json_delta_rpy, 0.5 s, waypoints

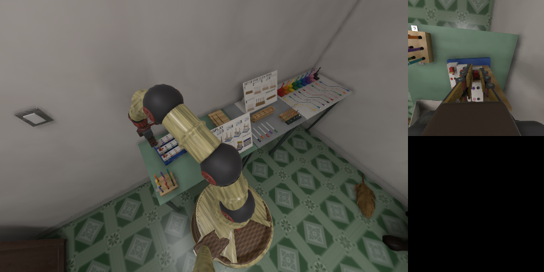R 651 151 164, 1 0 -100, 100 5 1, 18. Camera 38 152 969, 46 -33 -82, -58 -82 0

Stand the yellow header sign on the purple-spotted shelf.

{"arm": {"position": {"x": -0.7, "y": 7.5, "z": 0.0}, "rotation": {"roll": 0.1, "pitch": -0.1, "yaw": 0.0}}}
